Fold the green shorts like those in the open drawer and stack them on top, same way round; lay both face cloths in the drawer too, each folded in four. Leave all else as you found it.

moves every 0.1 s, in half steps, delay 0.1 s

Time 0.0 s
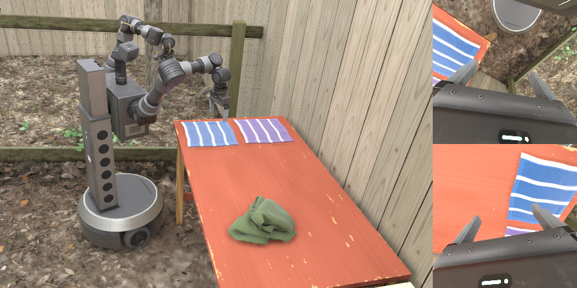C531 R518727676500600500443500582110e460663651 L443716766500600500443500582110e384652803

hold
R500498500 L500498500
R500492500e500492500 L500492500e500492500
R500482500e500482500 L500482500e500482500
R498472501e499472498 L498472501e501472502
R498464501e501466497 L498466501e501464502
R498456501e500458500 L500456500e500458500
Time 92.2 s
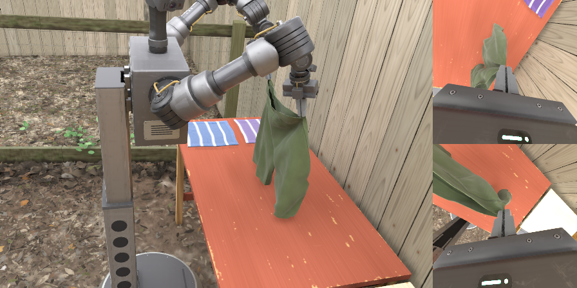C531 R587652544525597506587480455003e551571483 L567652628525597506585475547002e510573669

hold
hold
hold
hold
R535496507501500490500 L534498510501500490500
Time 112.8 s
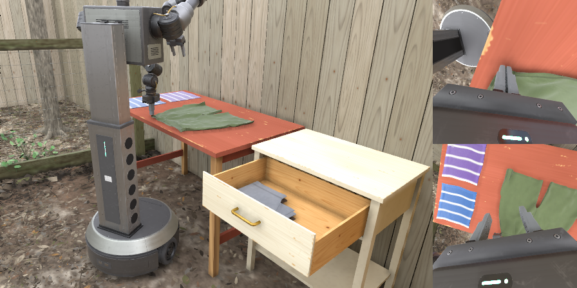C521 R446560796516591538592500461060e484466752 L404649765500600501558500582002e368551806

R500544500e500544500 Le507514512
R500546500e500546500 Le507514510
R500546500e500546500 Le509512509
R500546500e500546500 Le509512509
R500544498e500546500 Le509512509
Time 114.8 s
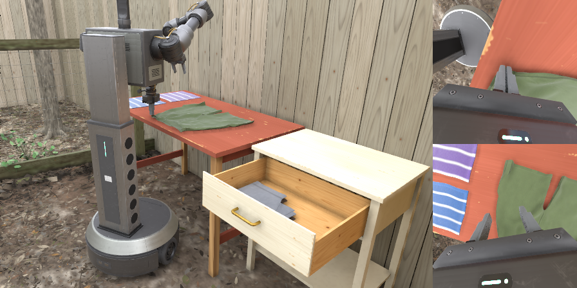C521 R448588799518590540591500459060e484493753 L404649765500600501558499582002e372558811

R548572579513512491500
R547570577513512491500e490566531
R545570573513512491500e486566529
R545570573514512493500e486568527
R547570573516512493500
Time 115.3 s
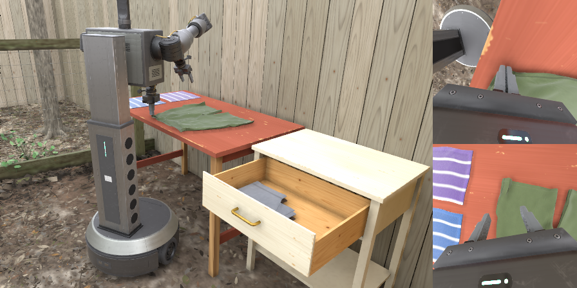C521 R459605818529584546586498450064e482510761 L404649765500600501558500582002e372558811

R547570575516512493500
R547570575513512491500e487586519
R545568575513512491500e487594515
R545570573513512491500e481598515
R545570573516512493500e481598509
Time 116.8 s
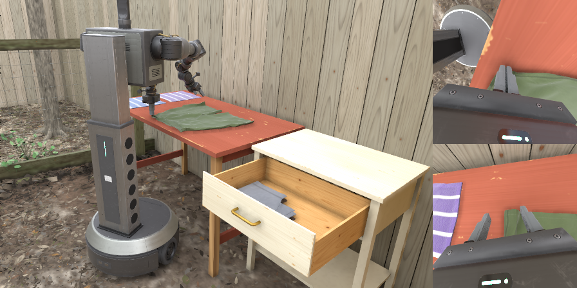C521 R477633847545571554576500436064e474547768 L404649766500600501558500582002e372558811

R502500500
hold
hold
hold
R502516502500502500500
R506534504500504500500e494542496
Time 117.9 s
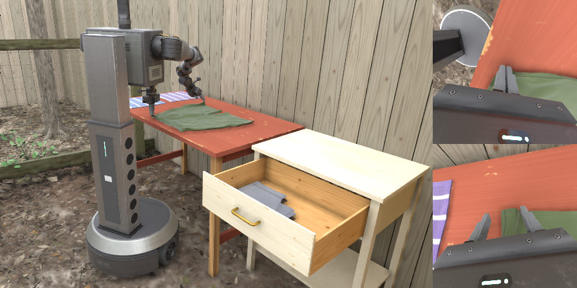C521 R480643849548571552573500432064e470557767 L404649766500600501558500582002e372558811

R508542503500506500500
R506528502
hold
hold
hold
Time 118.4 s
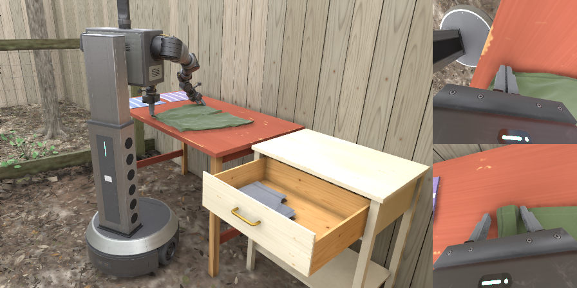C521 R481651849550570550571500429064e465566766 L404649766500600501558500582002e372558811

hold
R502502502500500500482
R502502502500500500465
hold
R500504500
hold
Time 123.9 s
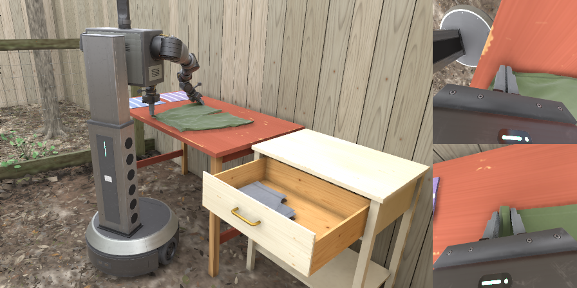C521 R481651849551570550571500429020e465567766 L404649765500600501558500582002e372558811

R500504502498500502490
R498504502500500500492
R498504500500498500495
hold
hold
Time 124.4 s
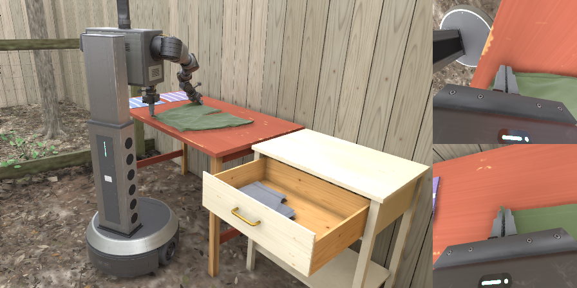C521 R481651849550570550571500430004e464567766 L404649765500600501558500582002e372558811

hold
hold
R500504500500500502490
hold
hold
R505472490 L509472491495504490500e502460506
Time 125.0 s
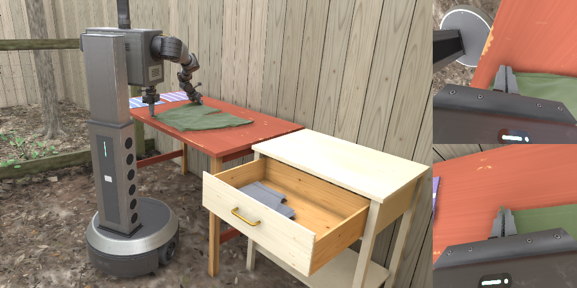C521 R481651849550571550571500430003e465566766 L404649765500600501558500582002e372558811

R511440479 L519444481491510483500e495438514
R516414475500502500500 L524426472490514477500e485440519
R516414471 L526428468488512477500e477460516
R518422469 L528438466491510479500
R524430466 L531448462493508482500
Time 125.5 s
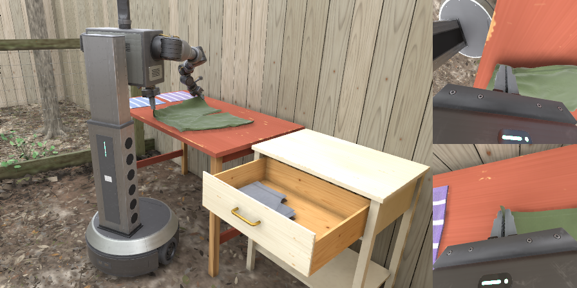C521 R483638845550571550571500429003e477554766 L408637761513599495563496578002e371548814

R527438462 L535456457495506486500
R531436462 L537456457495506486500
R531436462 L535454455495508486500
R529436462 L533454458495508484500
R525438462 L533456458495506484500
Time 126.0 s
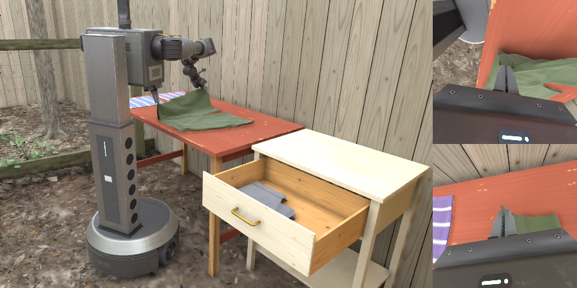C521 R490622836550571550571500429003e491542762 L416625751526596489567491574002e375542813

R526442464 L533458460495506486500
R518460477 L522472472495504490500
L509488487498502496500
hold
hold
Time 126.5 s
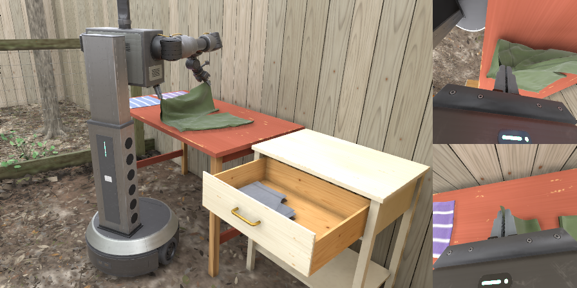C521 R495611829550571550571500429003e499534757 L423617743534593484568487572002e379538810

hold
hold
hold
R500496498 L502500500
hold
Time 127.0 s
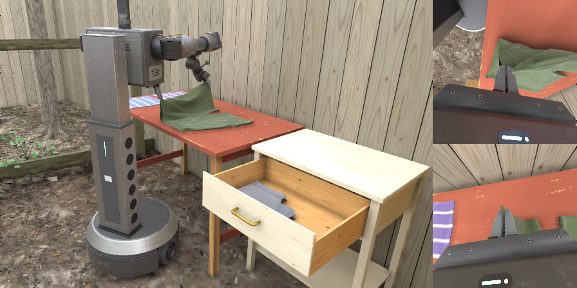C521 R494611829550571550571500429003e499534757 L422617744534593484568487572002e379538810

hold
hold
L500498498
hold
B500500495
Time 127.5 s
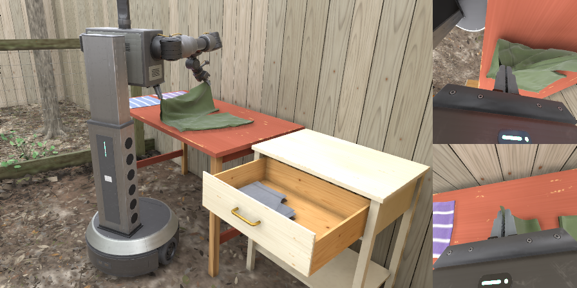C521 R494611829550571550571500429003e499534757 L423617744534593484568487572002e379538810

B500500483
B500500466
R506500496 B500500450
R508500493 L504500496 B500500438
L504500496 B500500430
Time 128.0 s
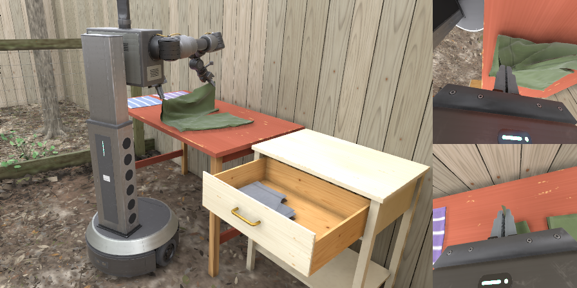C521 R505611819554571545564500424003e504534747 L427617740533593482574487566002e389538810

B500500427
R498498498500502500500 B500500425
B500500430
B500500436
R500500500 B500500448
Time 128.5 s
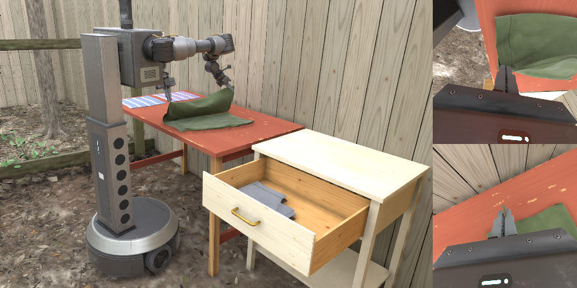C521 R536611783564571530542500409003e516534714 L439617727527593474588487545002e421538804

R498500502 B500500462
B500500479
R496498506 L496500504
R496498506
hold
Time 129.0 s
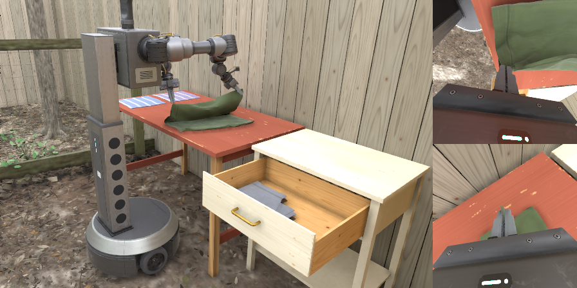C521 R546611764567571522531500405003e518534698 L444617719524593471593487534002e434538798

hold
R502500498500500500500
hold
hold
hold
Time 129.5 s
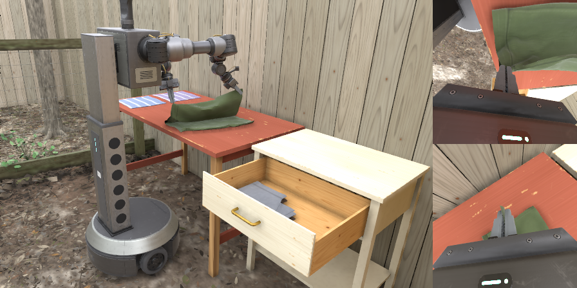C521 R546611764567571522532500405003e518534698 L443617720524593471593487534002e434538799

hold
hold
hold
hold
hold
R515516487506494504500 L515512481496496498500
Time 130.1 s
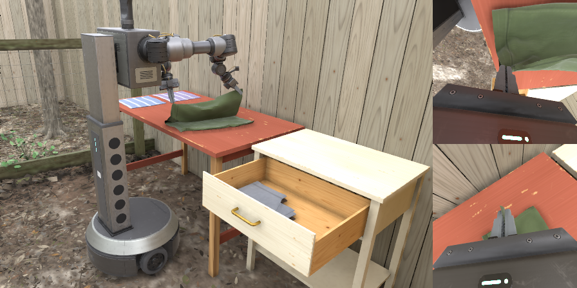C521 R546611765567571522532500405003e518534698 L443617720524593471593487534002e434538799

R530534474511488509500 L529526462494494498500
R542548463515486513500 L538534447492492499500
R544548463517484515500 L542534445492490497500
R542548463517484515500 L538534447490490497500
R538544467517484513500 L535534453490490497500
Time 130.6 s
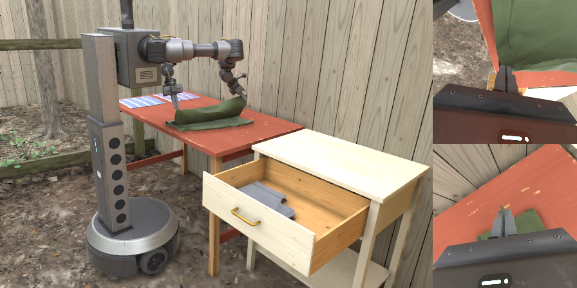C521 R553620758558574535540512409003e526538683 L451624710527591468590488541002e437547793

R528546474515484511500 L527538462
R523554478515486509500 L522546468
R519556481515486509500 L520550473
R517556483515486509500e503538458 L518550475
R517556483515486509500e501534462 L518550477
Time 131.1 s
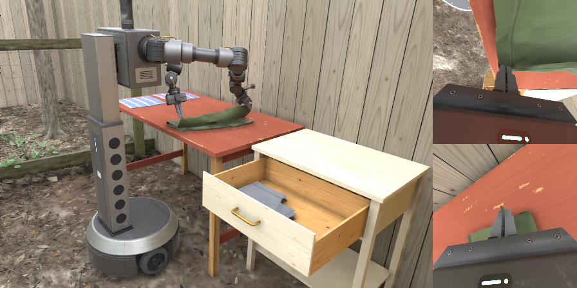C521 R560632752546573550549526417003e530547664 L458634701529589465589488544002e437560787

R515556483513488509500e498540468 L516550475
R517556483513488509500e496544472 L518550475
R517552483513488507500 L516546477
R511534487 L511530485
R504514494504496502500 L504514494
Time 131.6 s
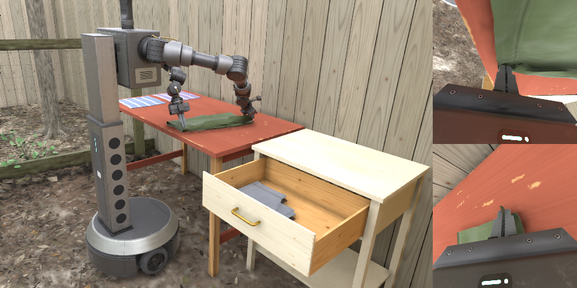C521 R564646748535570562555538426003e530556657 L462646695529589465589488544002e437570781

hold
hold
hold
hold
hold
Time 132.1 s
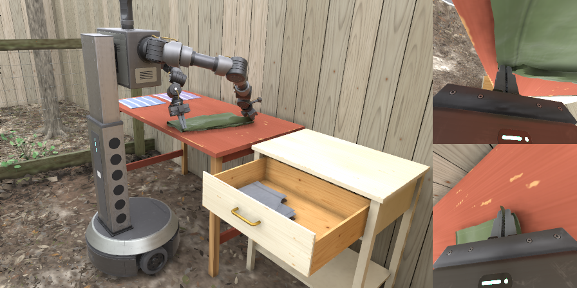C521 R564647748535570563555539426003e529558656 L462647695529589465589488544002e436572780

R498500504 L500498502
hold
R500500502
hold
L502500500
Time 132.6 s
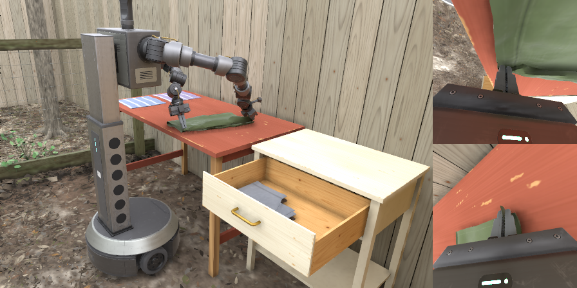C521 R564647748535570563555539426003e529558657 L462647695529589465589488544002e436571780

hold
hold
R500502500500500500530 L498504500500500500528
R502506498 L498508500e500498498
R507506491 L500506500
R511500485
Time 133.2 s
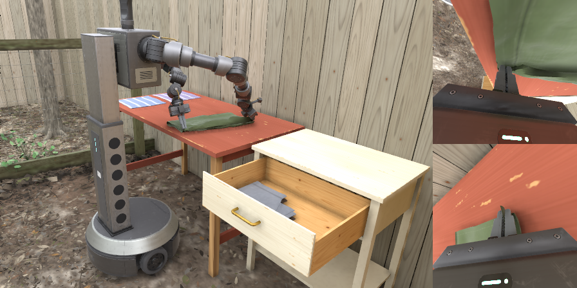C521 R564647748535570562555539426003e529558657 L462648695529589465589488544008e436572780

R520492475
R526480466500500500507 L498492500500500500510
R525454456 L492462507
R511430453500500500510 L485432517500498500510
R481420461494498498500 L474428536504496506500
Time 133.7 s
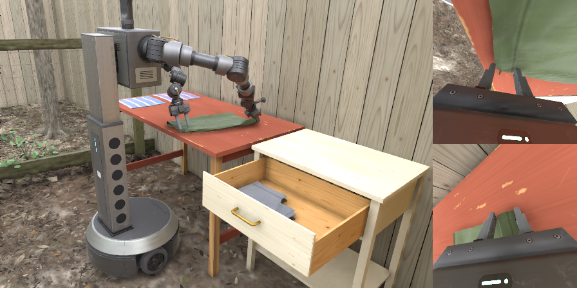C521 R569644741534570562555539426039e530556651 L462645695529589465589488544040e437569780

R448430472486496499500 L465444550511492511500
R429436483480496499500e505434486 L460458561513490515500
R429442485478496500500e504432496 L460462561513490515500e503466510
R429440483478496500500e502432504 L460462563515490515500e507434516
R429442481478494500500e501436508 L460462561515488515500e509420511
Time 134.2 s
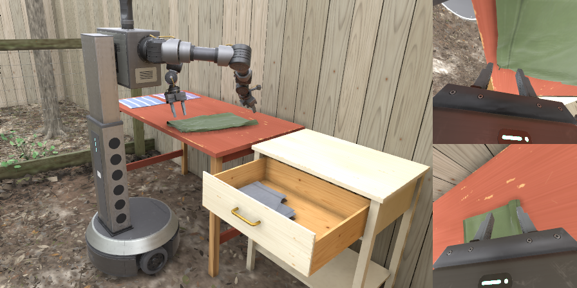C521 R558626734534576556557530424049e532540642 L454632707524593473587492549050e439556785

R427438481480494499500e497434516 L460460563515488515500e505392510
R427442481480496499500 L456462561513490517500e499410514
R427438483478496500500 L458458563513490515500e493418515
R427438485478496500500 L458460561513490515500e491420511
R429438485478496498500 L460460561513490515500e487414509
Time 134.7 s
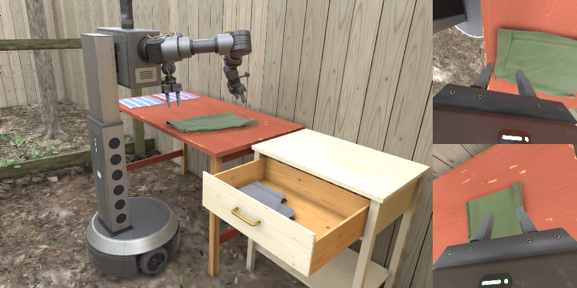C521 R541612729533584543561517422049e531524645 L444622722514598486583496556050e439535789

R429440483478496498500 L460460561515488515500e483422515
R427438481478496500500 L458458561515488515500e479436519
R431442483480496499500 L462462557513490515500e478446524
R455462489486498499500 L475476538e483466517
R482486495 Le493488509
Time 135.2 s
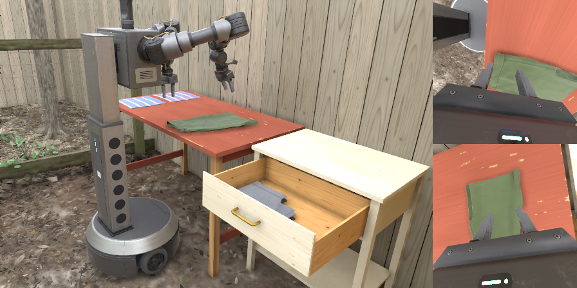C521 R524597725532590530564503423049e526506657 L435612737502600499577499563050e435517793

L500498500502500502500
L504500498
hold
B496500496
B484500484
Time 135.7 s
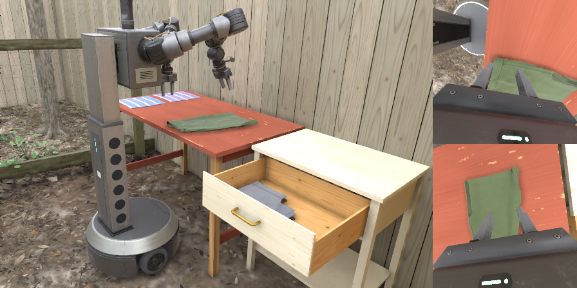C521 R522595724533591527564500423049e525503659 L434611739500600501577500564050e434516793

B467501467
R495496490 B453502452
B447503446
L491496487 B447503448
L496498498 B455502457
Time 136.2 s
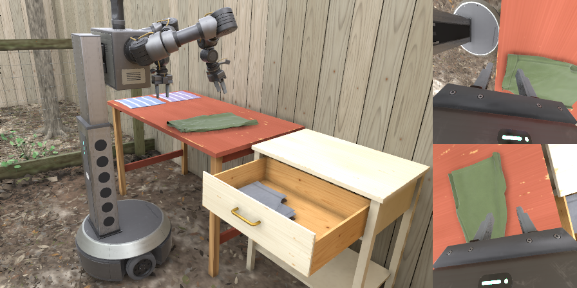C521 R512595697535591523554500416049e507503632 L426611722500600500584500554050e433516776

B469501472
B487500488
R509506511 L509504509
hold
hold
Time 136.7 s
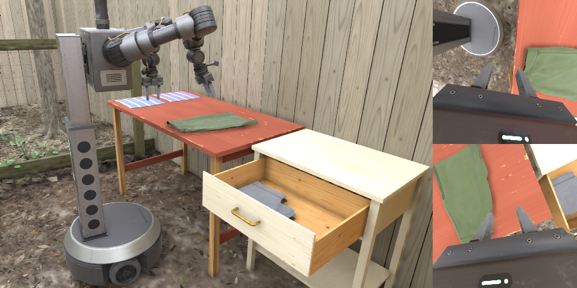C521 R500595677538590520547500412049e491503613 L417611710500600501588499547050e430516763

hold
hold
hold
hold
hold
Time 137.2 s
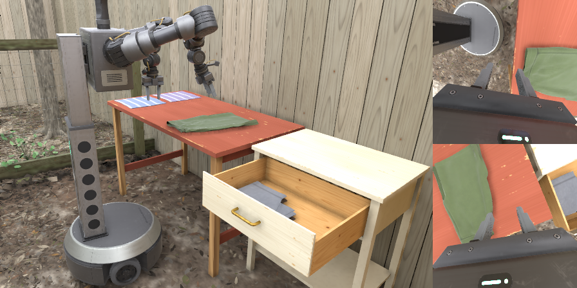C521 R500595677538590520547500411049e491503613 L418611710500600500588499547050e430516763

hold
hold
R482514505503514508506 L506508506498498498506
R469530514503530516500 L517518511496496498500
R461540521503538520500 L523524516496494496500
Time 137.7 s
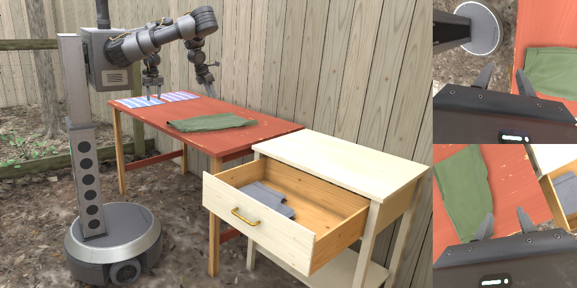C521 R500595678537591519544501410049e491504614 L418611710501600500588499547050e430516764

R459540523503538520500 L523524516494494496500
R457540519503538520500 L519522515494494496500
R455538517503538520500 L521522513496494496500
R457538517503538520500 L521522513496494496500
R459538519503538520500 L521522513496494496500
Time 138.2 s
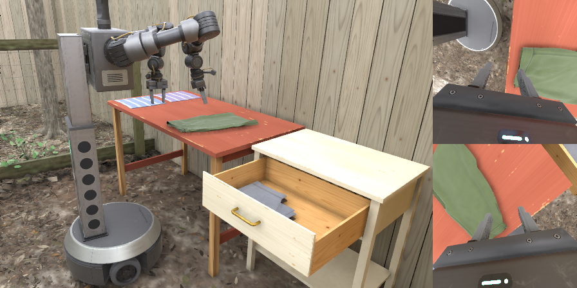C521 R490605683526596512512509401055e493508626 L424617714503600496586499551056e429523771

R459540519503538520500e504528534 L521522515494492496500
R457540521505538520500e504530530 L521522515494494496500
R457538519505538520500e505532522 L521522515494494496500
R457536519505538522500e505538518 L521522513496494496500
R457538519504538522500e505538518 L523522512496494494500
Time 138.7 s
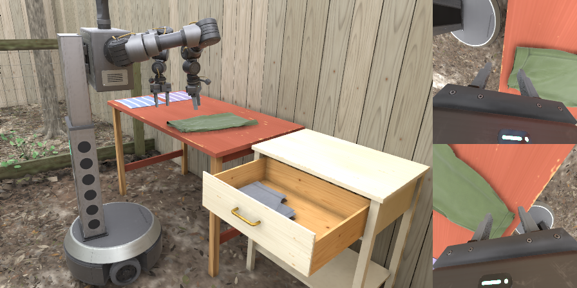C521 R480615687513599509478512403055e494516634 L429622717506599491583500556056e426529779

R459538521503538520500 L521522513496494496500
R457538521503538520500 L521522515494494496500
R457536523505538520500 L521522515494494496500
R457538523505538520500 L521522515494494496500
R457538521505538520500 L521522515496494496500
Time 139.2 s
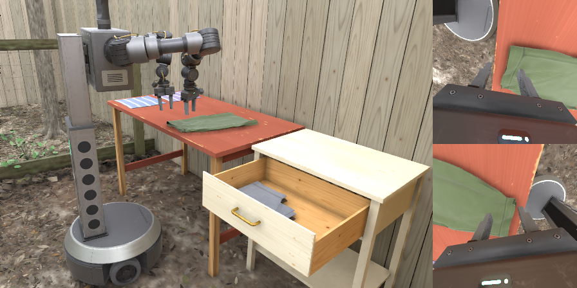C521 R469624692499599510446508416055e495526638 L434628721510599487580500560056e423536785

R457536521505538520500 L521522515496492496500
R461534521503536520500 L521522513496494496500
R475522514503522514500 L515514509
L504506504498498498500
R498500500
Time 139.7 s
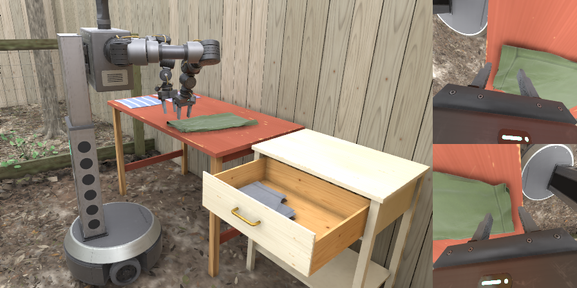C521 R460633697487598515423500436055e496537639 L439633724513598484577500564056e420541790

R500500500500500500500
R500500500
hold
R500502500 L502502500
R500518500 L502518500
